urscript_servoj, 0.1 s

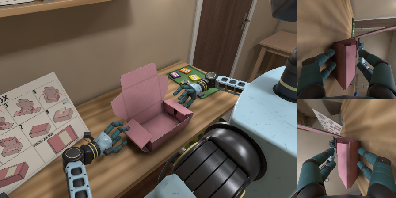R joints 12 44 -18 83 123 -72 86, 474 -186 65, 16 96 -23, 0 -24 -97, 55, tips 19 -36 131, 19 36 131, -19 36 131, -19 -36 131. L joints 14 45 -25 87 125 -65 87, 476 150 66, 16 -96 -24, -1 -24 97, 55, tips 19 36 131, 19 -36 131, -19 -35 131, -19 35 131. Torso joints 753. Base. Camera 7 426 659, 59 -52 -61, -66 -75 1
servoj([0.2010, 0.7628, -0.3065, 1.4559, 2.1415, -1.2556, 1.5058]) # right
rq_move(128) # right
set_thumb([0.019, -0.036, 0.131]) # right
set_index([0.019, 0.036, 0.131]) # right
set_middle([-0.019, 0.036, 0.131]) # right
set_ring([-0.019, -0.036, 0.131]) # right
servoj([0.2530, 0.7836, -0.4445, 1.5108, 2.1750, -1.1309, 1.5126]) # left
rq_move(129) # left
set_thumb([0.019, 0.036, 0.131]) # left
set_index([0.019, -0.036, 0.131]) # left
set_middle([-0.019, -0.035, 0.131]) # left
set_ring([-0.019, 0.035, 0.131]) # left
set_torso([0.753])
set_base([0.000, 0.000, 0.0000])

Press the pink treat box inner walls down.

servoj([0.1990, 0.7490, -0.3121, 1.5007, 2.1371, -1.2236, 1.5378]) # right
rq_move(127) # right
set_index([0.019, 0.037, 0.131]) # right
servoj([0.2522, 0.7657, -0.4505, 1.5461, 2.1711, -1.1009, 1.5356]) # left
rq_move(128) # left
set_middle([-0.019, -0.036, 0.131]) # left
set_ring([-0.019, 0.036, 0.131]) # left
set_base([0.000, 0.000, -0.0002])
